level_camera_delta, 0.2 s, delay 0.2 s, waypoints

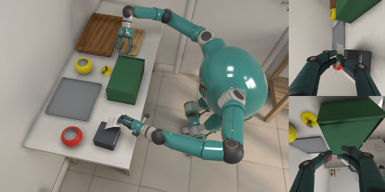R -99 997 1011, -13 76 -64, 97 -2 -23, 22, tips 0 -20 146, 12 19 147, -12 19 147. L -81 1014 541, -76 38 53, 38 92 -11, 0, tips 0 7 145, 12 -7 146, -12 -7 146. Base. Camera 1968, 3 82 57, 100 -3 0

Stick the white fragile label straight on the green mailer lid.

R500500500499499500499t500500500i500500500m500500500 L502474542500502500500t500494497i500506498m500506498 B500500500
